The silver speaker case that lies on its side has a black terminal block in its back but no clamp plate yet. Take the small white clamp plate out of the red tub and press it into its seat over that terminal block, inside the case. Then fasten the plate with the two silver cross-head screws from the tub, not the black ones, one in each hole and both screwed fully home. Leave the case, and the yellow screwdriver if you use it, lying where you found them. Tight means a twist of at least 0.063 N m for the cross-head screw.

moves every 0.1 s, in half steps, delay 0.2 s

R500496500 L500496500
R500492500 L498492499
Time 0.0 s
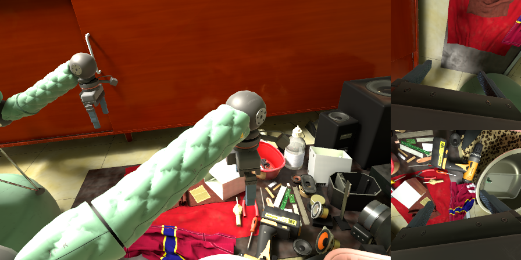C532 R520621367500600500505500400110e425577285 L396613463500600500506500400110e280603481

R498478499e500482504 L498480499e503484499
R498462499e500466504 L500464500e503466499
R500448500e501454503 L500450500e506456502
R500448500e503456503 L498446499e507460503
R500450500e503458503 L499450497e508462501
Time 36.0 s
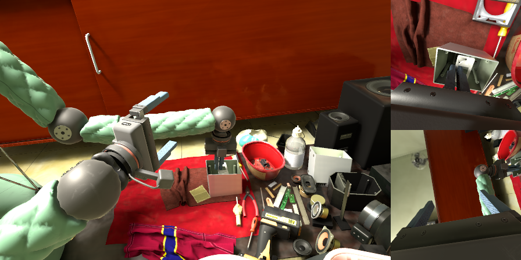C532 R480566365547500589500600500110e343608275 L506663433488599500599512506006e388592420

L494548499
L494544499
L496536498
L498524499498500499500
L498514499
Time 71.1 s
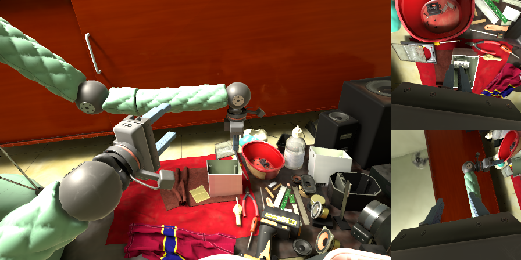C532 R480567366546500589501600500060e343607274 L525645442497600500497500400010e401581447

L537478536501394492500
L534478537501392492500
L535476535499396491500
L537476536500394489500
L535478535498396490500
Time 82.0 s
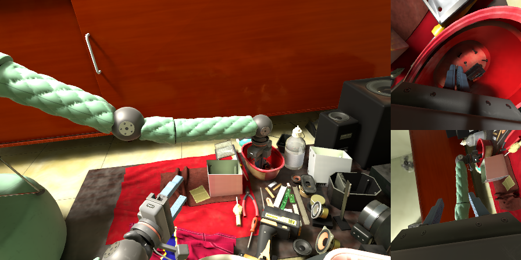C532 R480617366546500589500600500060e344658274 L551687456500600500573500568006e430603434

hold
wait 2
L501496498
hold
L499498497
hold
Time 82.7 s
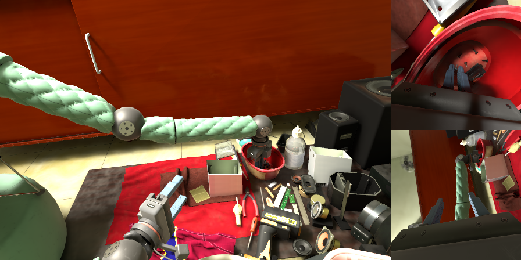C532 R480617366546500589500600500060e344658274 L551687456500600500573500568010e430603434

L498498499
hold
hold
hold
L496496498500500500497
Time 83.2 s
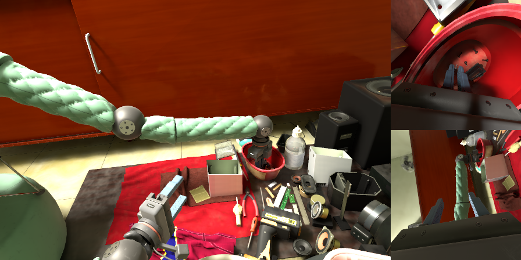C532 R480617366546500589500600500060e344658274 L551687456500600500573500568009e431602434

hold
hold
hold
hold
hold
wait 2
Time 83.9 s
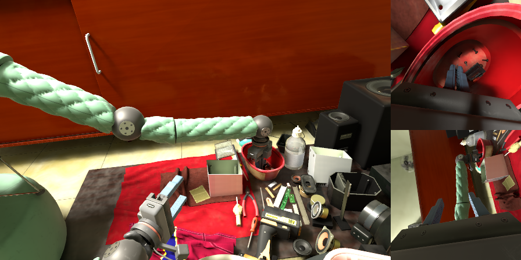C532 R480617366546500589500600500060e344658274 L551687456500600500573500568006e430603434

R500494500 L498492499
R500488500e499490502 L498486499e505482504
R498476499e499478502 L498474499e507468505
R498464499e499466502 L500462500e508454508
R500456500e502460501 L500454500e507450505
R499448502e504458500 L498446499e504452502
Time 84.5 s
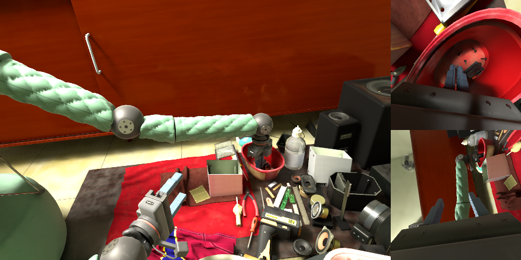C532 R480613365546500589500600500060e344655274 L551684456500600500573500568006e430601433

R497448501e504458500 L498446499e504454502
R498454499e502460501 L498454499e505452504
R500456500e501460503 L497456501e506450507
R500460500e501460503 L497458501e508448508
R500458500e501458503 L498456499e507448505
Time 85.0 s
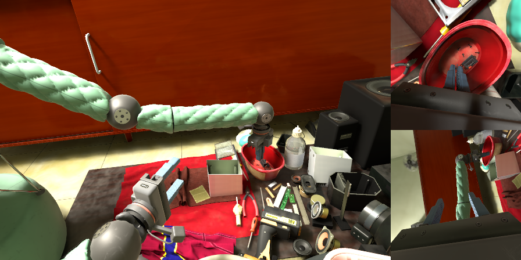C532 R480601365546500589500600500060e344645274 L551672456500600500573500568006e430591433

R498458499e499458502 L498458499e508446506
R497458501e502460501 L498456499e508448506
R499458502e502460501 L497456501e508448508
R500456500e502458501 L498454499e507448505
R500454500e501458503 L498454499e507446505
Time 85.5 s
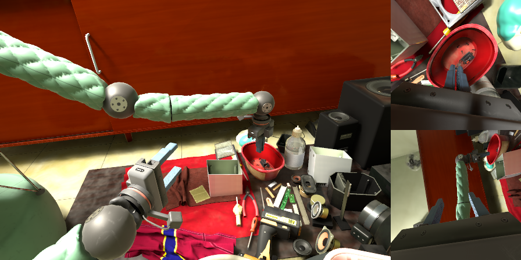C532 R480591366546500589500600500060e344634274 L551661456500600500573500568006e430580433

R498454499e501458503 L498454499e508446506
R497456501e502460501 L497456501e508446508
R500458500e502458501 L497456501e508446508
R500458500e501458503 L498458499e508444506
R500456500e501458503 L498456499e508444506
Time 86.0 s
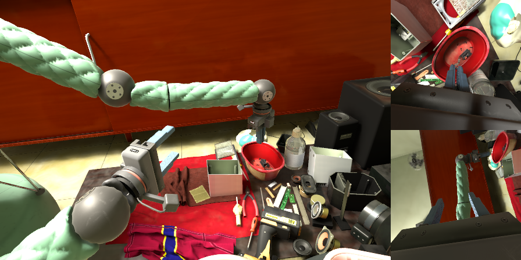C532 R480579366546500589500600500060e344623274 L551650456500600500573500568006e429570433

R497456501e502458501 L498454499e508444506
R497458501e502460501 L497456501e510444507
R500466500e498460504 L498464499e511442509
R500476500e498468504 L498474499e513446510
R500486500e499482502 Le511464509
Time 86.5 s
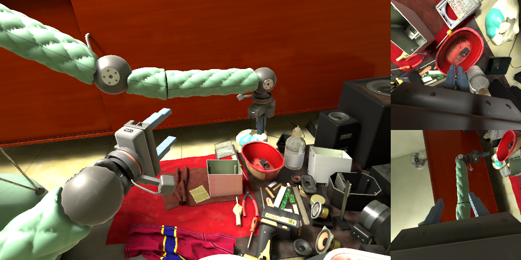C532 R480569366546500589500600500060e344612274 L551639456500600500573500568006e429559433

hold
hold
hold
hold
L491494492500502500500
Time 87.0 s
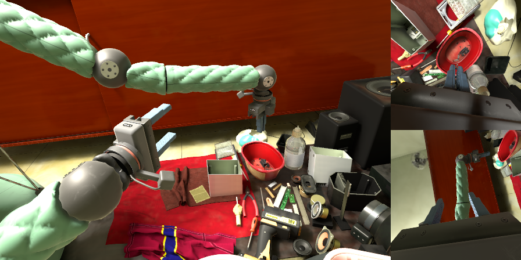C532 R480567366546500589500600500060e343608274 L551638456500600500573500568006e430554433

R500498500 L480494481501508498500
R503508503 L467494466501524498500
R508522508 L459492458501542498500
R516544513501500498500 L455492452502566496500
R525566517502500496500 L456494451502586496500
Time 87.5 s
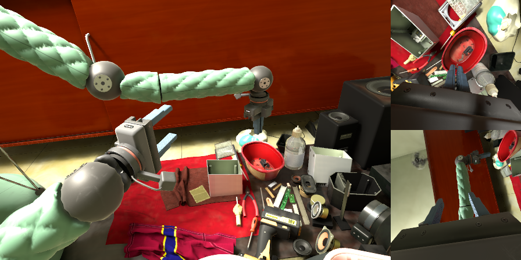C532 R480568366546500589500600500060e344608274 L546637451501600500581499559006e424561429

R534586523501500494500 L455494452502596496500
R538598527499500491500 L455494452504598495500
R541608531500500489500 L455496452505600493500
R541610531500500489500e521504572 L455494452507602494500e447542527
R541608531499500491500e529502574 L455494452508602497500e450536535
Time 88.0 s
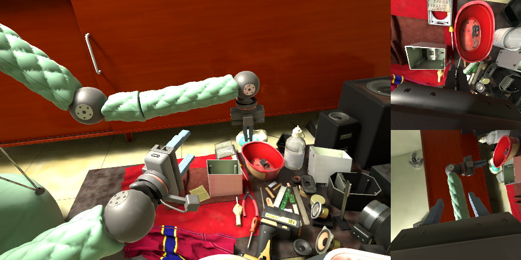C532 R489590372546497589506600501060e345609282 L535636438506600501598494481006e408579425

R542604529499500491500 L456494451508600497500e456532537
R542606529499500491500 L456494451509600495500e456528542
R541606531499500491500 L455494452511602496500
R538592534499500493500 L457492453511600496500
R535578535 L455494452513598495500
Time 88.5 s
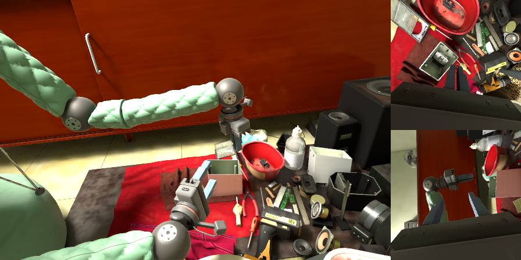C532 R500620380545492589515599502060e353609301 L523635424512599501542496409006e393590433

R529552539498502499500 L457492453513588495500
R523528543 L459494454512576497500
R521512546 L463492460507554499500
R520506545 L467494466504532500500
R518500549 L476494474
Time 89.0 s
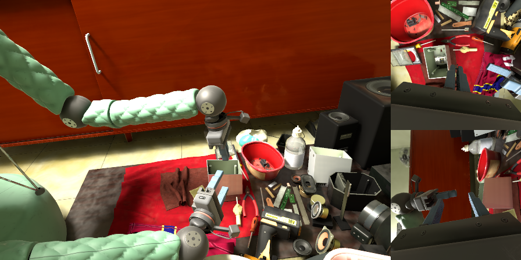C532 R508636390545491589518598502060e365606314 L512634412517599502464508407006e383593446

R517502547 L487496486500504500500
R515500541
R513500536
R509500525 L500496500
R506496516
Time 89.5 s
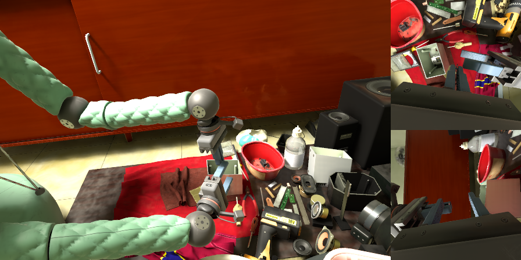C532 R513637403545491589517598501060e372602323 L507633407517599501455508411006e380595448

hold
hold
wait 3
R499496497
hold
hold
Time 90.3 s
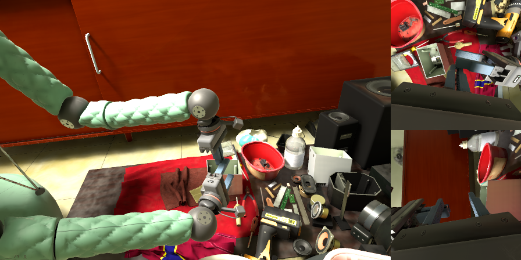C532 R514638406545491589517599501060e374601326 L507633407517599501455508411006e380595448

hold
R497498501 L498496499501500498508
R497500503
R497502501
R500504500
R500504500
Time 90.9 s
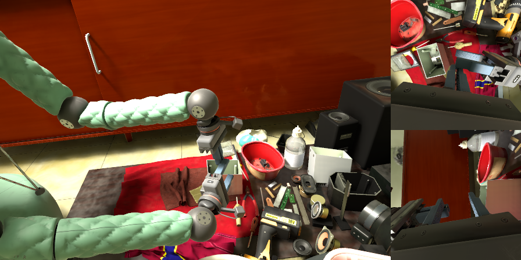C532 R514638406545491589517599501060e374601326 L507633407517598501455509411006e380595448

R500504500
R501506498
R501506498
R500504500 L500496500
R502502501
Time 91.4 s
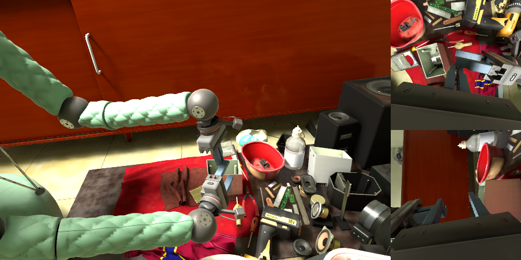C532 R514640406545491589517598501060e375600326 L507633407517598501455509411006e380595448

R500504500
R501504498
R501504498
R501504498
hold
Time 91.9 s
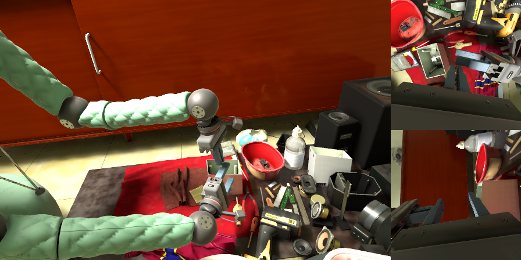C532 R514642406545491589517599501060e376600327 L507633407517598501455509411006e380595448

R497498501
R497496503
R495496502
R493496501
R492496503
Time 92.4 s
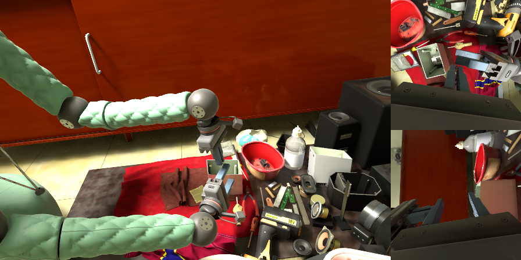C532 R514643406545491589517599501060e377600327 L507633407517598501455509411006e380595448

hold
hold
hold
R496498500
R495498502
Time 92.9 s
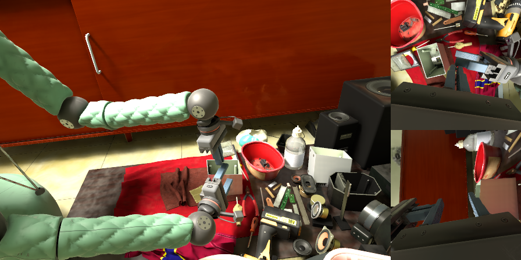C532 R513643406545491589517599501060e375600327 L507633407517598501455509411006e380595448

hold
hold
hold
hold
hold
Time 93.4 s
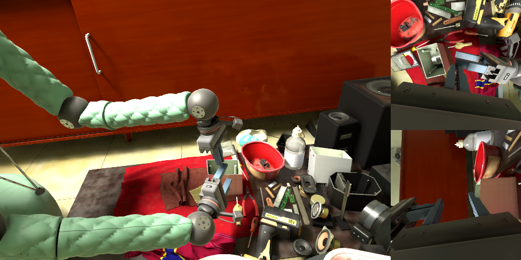C532 R513643406545491589517599501060e375600327 L507633407517598501455509411006e380595448

L503496499
hold
hold
hold
R495498487 L500498500500500500507
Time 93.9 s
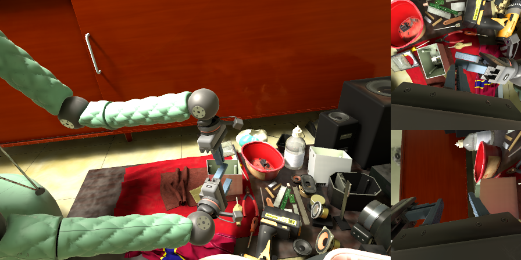C532 R513643407545491589517599501060e375600328 L507633407517599501455509411006e380595448

R492500473
R488502451e491510466
R486504435 L499496502
R483502427 L500500511500496500500
R478494425 L503506523497484501500
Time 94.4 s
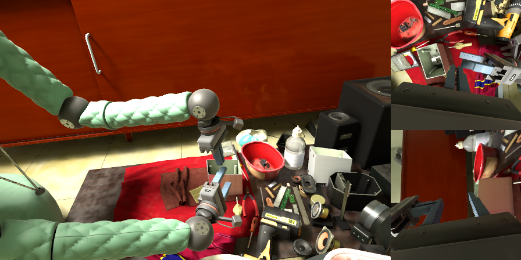C532 R511644401545491589517599501060e373602324 L508633407517599501455509411006e381595448

R467472425 L506514535492458503500
R457446427499500502500 L507516540489432504500
R449424430501500503500 L505516544487412505500
R447416431501500503500e430518426 L507516544487400505500
R447414431502500505500e433512423 L506518546489396506500
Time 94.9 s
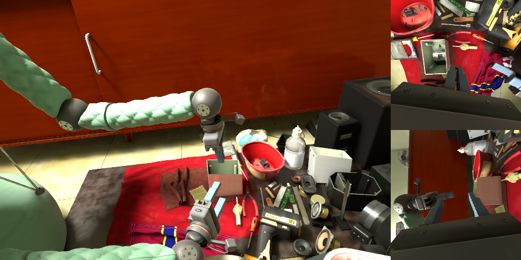C532 R504639381545492589516599500060e360607310 L509636414515599500483503402005e379596444

R446414429501500507500 L507518544489394506500
R444414432 L506520542491396507500
R445412431500500504500 L506522542493394506500
R445412431501500507500 L505524539495394507500
R445412431502500505500 L505526535495398507500
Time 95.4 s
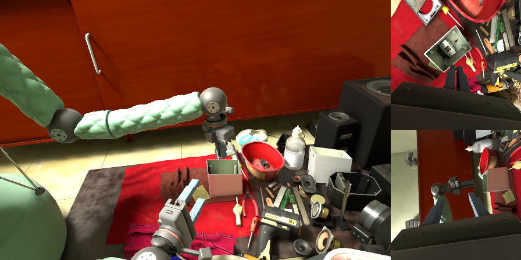C532 R489617363546495589511599500060e341610289 L510642426508600499570494429005e380597427

R445414431500498504500 L505530533496414505500
R446412429500498504500 L505534528498434504500
R444410428501500507500 L501544522500462504500
R443412430501500507500 L497556516501486507500
R444414432500500504500 L493564512502498512500
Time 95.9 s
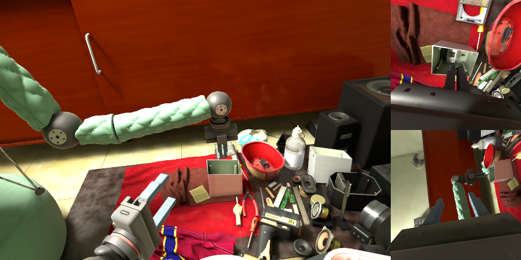C532 R475595344546498589506600500060e327607268 L512651435503600499600497505005e386594415

R448416434501500503500 L492564508502500516500
R450422439501500503500 L491568505502500516500
R460436452 L491564505503500514500
R471454466 L492552503
R481470479 L495536502
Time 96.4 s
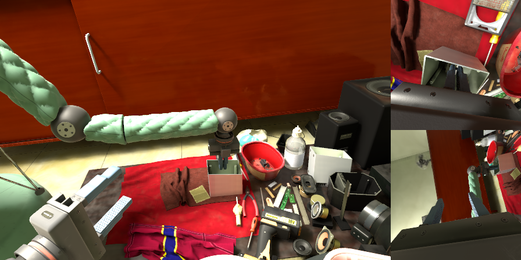C532 R460573326546500589500600500060e315600248 L510668438491600501599509511005e393590419

R491484492 L496522500
L497510501
hold
hold
L500498500
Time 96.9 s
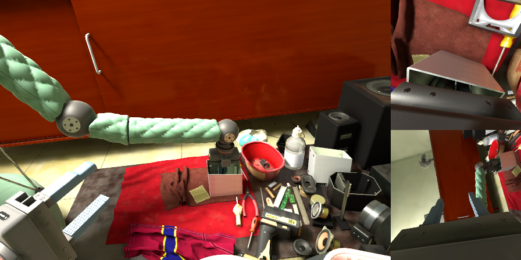C532 R456566321546500589500600500060e312597244 L509678439488599502599512511005e396588421

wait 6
L497498501
hold
hold
hold
L501500503
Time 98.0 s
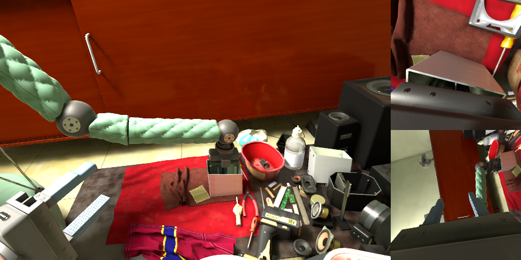C532 R456567321546499589500600500060e312597244 L509678439488599502599512511005e396588421

L500502504
L498502506
L498502506
hold
hold
hold
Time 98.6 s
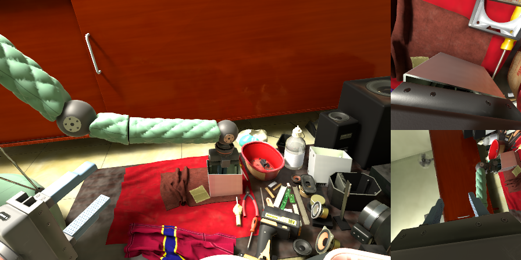C532 R456567321546499589500600500060e312597244 L509679440488599502599512511005e396588421

L500498500500500500508
L500500500
L499500502
L499500502
L500500500
L500500500
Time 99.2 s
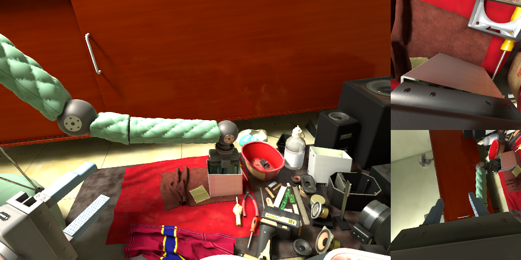C532 R456567321546499589500600500060e312597244 L509680440488599502599512511006e397587422

hold
hold
L498498499
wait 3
L498498499500500500509
L499498497
L499498497
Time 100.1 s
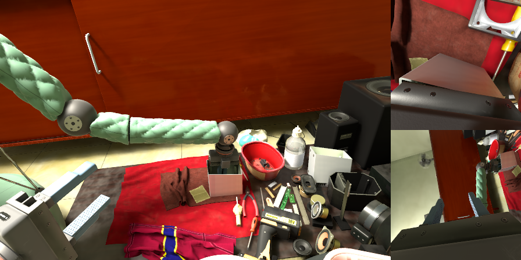C532 R456567321546499589500600500060e312597244 L509680440488599502599512511006e397587422

hold
hold
L500498500
hold
hold
hold
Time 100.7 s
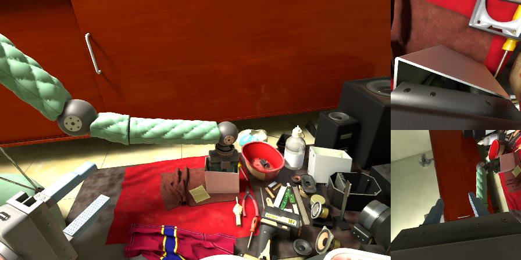C532 R456567321546499589500600500060e312597244 L509681440488599502599512511006e397587422

L500488500
L501474498
L503450497
L504428495e491506496
L505414493
L504412491
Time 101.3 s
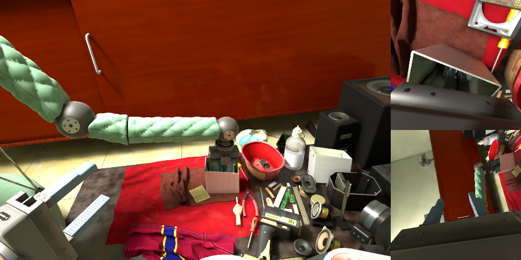C532 R456567321546499589500600500060e312597244 L509673439488599502599512511006e395588421

L502418481
L494432469
L484456445498506499500
L475478422496514498500
L471494411497522497500
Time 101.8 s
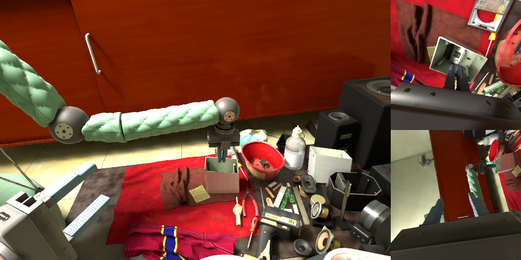C532 R456567321546499589500600500060e312597244 L509653434488599502599512511006e392590416

L469498406496528494500
L471506416496530494500e461518474
L475516422496530494500e468518499
L480536439496528494500e474516524
L484554452496528494500e482512523
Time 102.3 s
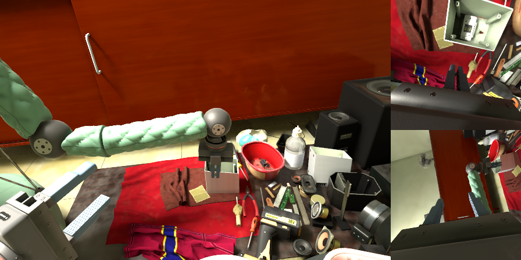C532 R456566321546499589500600500060e312597244 L501653410493600502599507488006e381595406

L488572462496530494500e486508512
L492580468496530494500e492506508
L490582472498526495500
L490578472498520495500
L492564479497512497500
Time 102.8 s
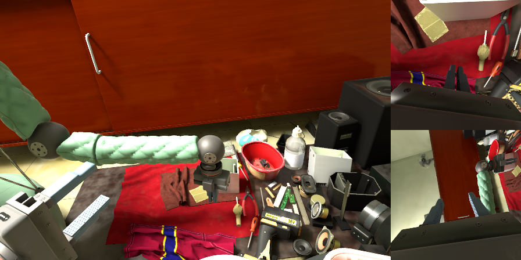C532 R456567321546499589500600500060e312597244 L498671399498600500592502462006e375599410

L495552487
L499534493
L501520498501500498500
L500512500
L500508500
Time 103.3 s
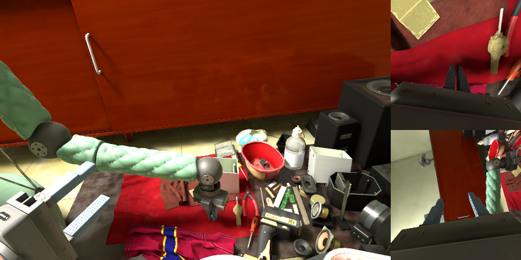C532 R456567321546499589500600500060e312598244 L497686395499600499589500455006e376598409

hold
hold
hold
L500498500500500500490
L500500500500500500510
L500500500500500500506
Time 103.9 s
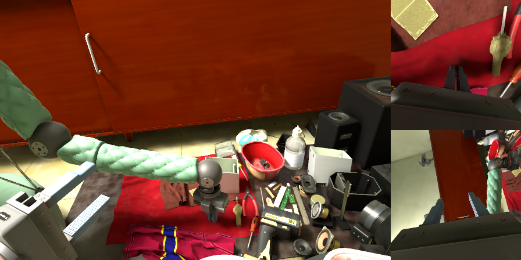C532 R456567321546499589500600500060e312598244 L497688394500600500589500455006e377598409

hold
hold
hold
hold
hold
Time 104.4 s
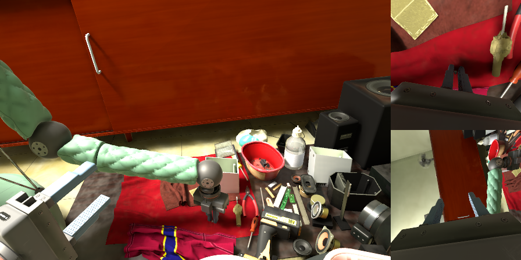C532 R456567321546499589500600500060e312598244 L497688394500600500589500455012e377598409

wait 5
L497490497
L495484491
L499486491
L505494493
L509498495
L509498495
L510496498
